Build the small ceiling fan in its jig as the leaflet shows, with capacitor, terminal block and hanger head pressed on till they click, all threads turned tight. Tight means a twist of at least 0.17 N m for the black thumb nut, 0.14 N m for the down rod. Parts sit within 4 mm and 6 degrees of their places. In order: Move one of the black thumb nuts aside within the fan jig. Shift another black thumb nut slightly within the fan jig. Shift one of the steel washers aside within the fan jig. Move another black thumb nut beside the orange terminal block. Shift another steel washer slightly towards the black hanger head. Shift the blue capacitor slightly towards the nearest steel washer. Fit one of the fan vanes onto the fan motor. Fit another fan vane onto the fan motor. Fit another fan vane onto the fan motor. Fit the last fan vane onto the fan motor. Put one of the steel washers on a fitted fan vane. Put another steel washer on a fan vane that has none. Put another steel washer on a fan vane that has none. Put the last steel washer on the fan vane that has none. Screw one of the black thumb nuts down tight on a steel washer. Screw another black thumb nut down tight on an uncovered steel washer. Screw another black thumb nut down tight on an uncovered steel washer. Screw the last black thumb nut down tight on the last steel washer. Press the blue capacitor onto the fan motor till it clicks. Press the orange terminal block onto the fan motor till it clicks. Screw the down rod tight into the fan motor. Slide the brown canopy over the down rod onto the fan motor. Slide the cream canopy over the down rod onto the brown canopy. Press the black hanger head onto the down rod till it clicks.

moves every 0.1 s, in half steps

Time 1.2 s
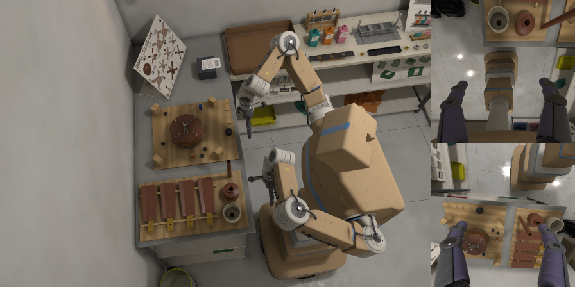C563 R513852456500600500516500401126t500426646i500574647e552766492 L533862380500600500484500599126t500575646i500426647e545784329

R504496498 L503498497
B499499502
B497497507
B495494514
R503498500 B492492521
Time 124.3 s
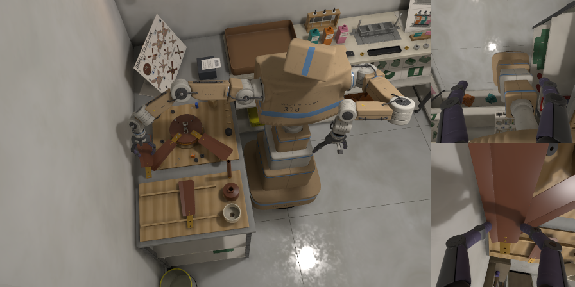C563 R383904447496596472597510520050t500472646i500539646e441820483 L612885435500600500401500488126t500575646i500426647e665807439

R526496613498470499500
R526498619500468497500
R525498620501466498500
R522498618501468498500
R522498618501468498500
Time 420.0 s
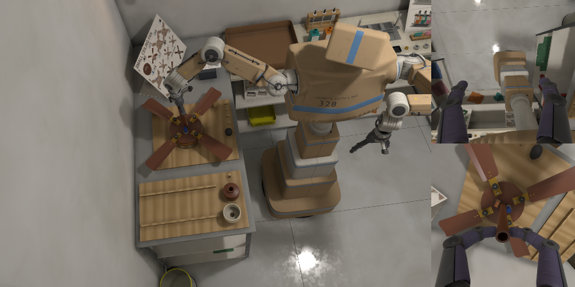C563 R432874491500600500538500408016t500483629i500515630e481772495 L644849417500600500401500489126t500575646i500426647e696772421

R500496503500616500500
R500496503500618500500
R502496504500618500500
R503496503500620500500
R503496503500616500500
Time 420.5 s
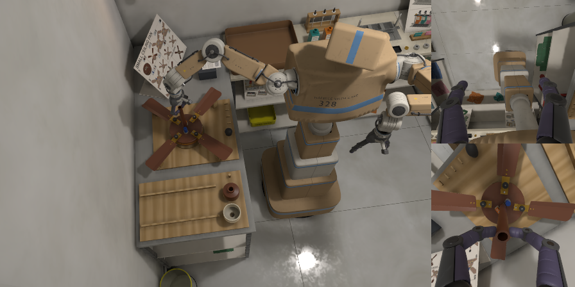C563 R432874491500600500436500424016t500483629i500515630e482778501 L644849417500600500401500489126t500575646i500426647e696772421

R503496503500618500500
R503496503500620500500
R503496503500616500500
R503496503500616500500
R503496503500614500500
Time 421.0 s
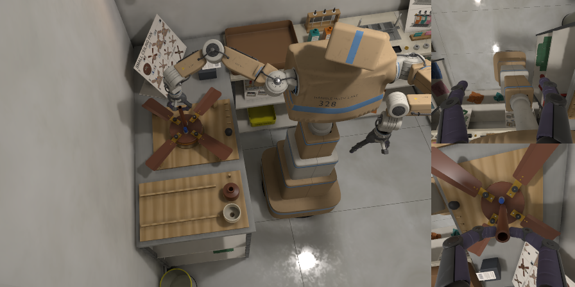C563 R431874491500600500402500522016t500483629i500515630e481785505 L644849417500600500401500489126t500575646i500426647e696772421

R503496503498588499500
R504496501498556499500
R504496501500526500500
hold
hold
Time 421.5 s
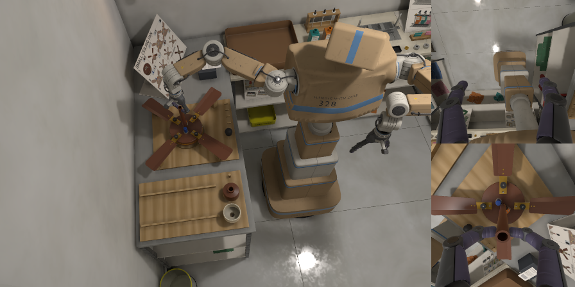C563 R431874491500600500423500564016t500483629i500515630e481788506 L644849417500600500401500489126t500575646i500426647e696772421

Rt500512493i500479488
R503496503500496500500t500504498i500492497
R503496503500486500500t500499500i500501500
R504496501500474500500t500497500i500503500
R503496500500452500500t500495500i500505500
R502496501500428500500t500492500i500508499
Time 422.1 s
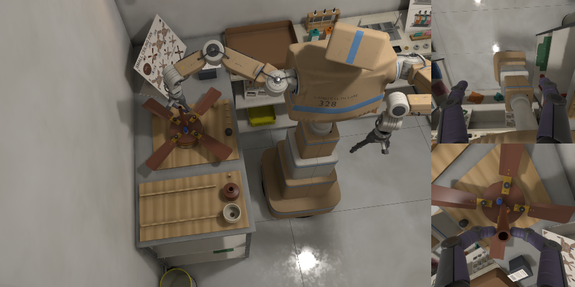C563 R432874491500600500411500546022t500480630i500519631e481787505 L644849417500600500401500489126t500575646i500426647e696772421

R502496504500406500500t500495500i500508499
R502496504500390500500t500498500i500504500
R503498503498384499500e500468482
R502498501498382499500i500499500
R503496503499382502500
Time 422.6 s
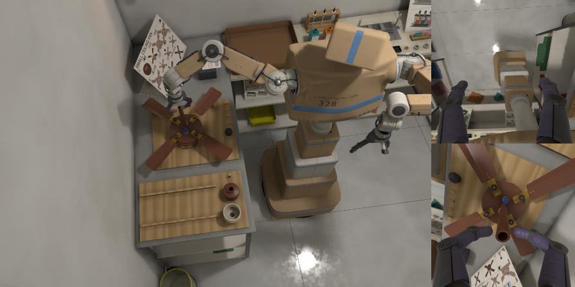C563 R432874491501600500413501450033t500475630i500525631e481779501 L644849417500600500401500489126t500575646i500426647e696772421

R503496503499384502500
R502496504500382500500
R503496503500382500500
R502498501499382502500
R502498501499382502500
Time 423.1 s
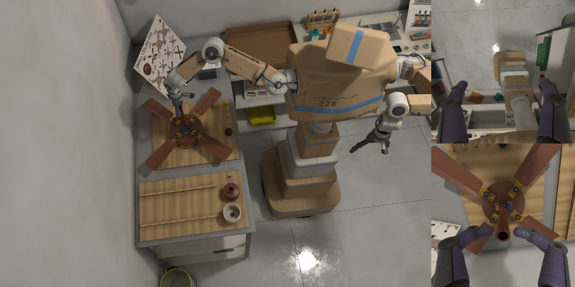C563 R432874491500600500504500400033t500475630i500524630e481773497 L644849417500600500401500489126t500575646i500426647e696772421

R503496503500382500500
R503496503500384500500
R503496503500382500500
R503496503500382500500
R503498503500400500500
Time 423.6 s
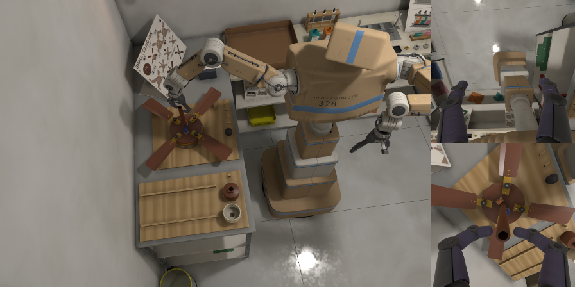C563 R432874491500600500591500458033t500475630i500524630e481769490 L644849417500600500401500489126t500575646i500426647e696772421

R503498503497418500500
R502498504497448500500
R502496504500478500500
hold
hold
